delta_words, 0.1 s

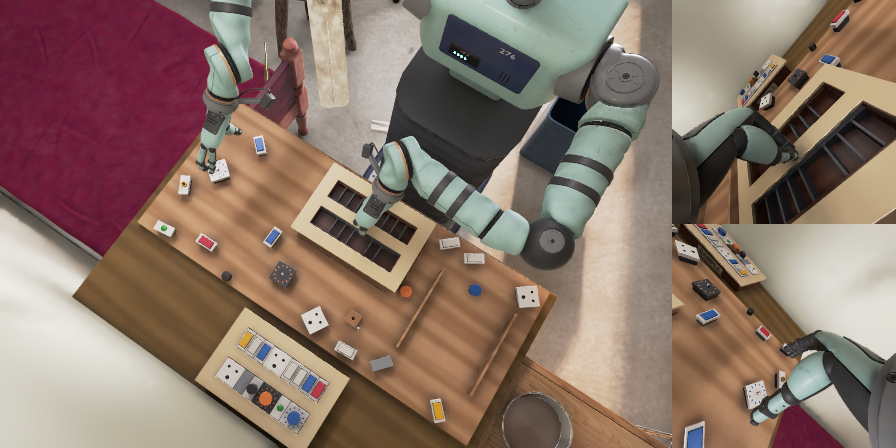R -231 933 392, 0 100 0, -55 0 -83, 81, tips 13 -10 103, 18 89 104, 3 90 105. L 62 1020 260, 0 100 0, 55 0 84, 0, tips 13 -34 105, 14 -43 105, 5 -36 62. Base. Camera 1107, 0 97 24, 100 0 0

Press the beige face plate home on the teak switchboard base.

R right 0t500500500i500500500 L down 7t500497498i500505498m500500498 B500500500
